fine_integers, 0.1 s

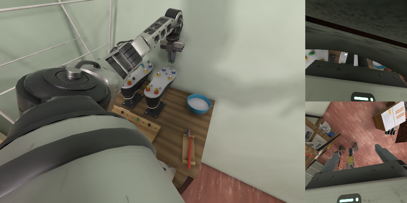R 379 -270 263, 0 0 -100, 0 -100 0, 110. L 523 570 211, 17 11 -98, 53 -85 0, 12. Base. Head 58 44. Camera 84 70 526, 38 61 -70, 85 -53 0
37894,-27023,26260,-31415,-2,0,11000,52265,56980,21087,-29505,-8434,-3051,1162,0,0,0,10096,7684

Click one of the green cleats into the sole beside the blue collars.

37894,-27024,26259,-31413,-1,-1,11000,52318,57065,20286,-29504,-8439,-3055,0,-23,7,-1,10103,7681
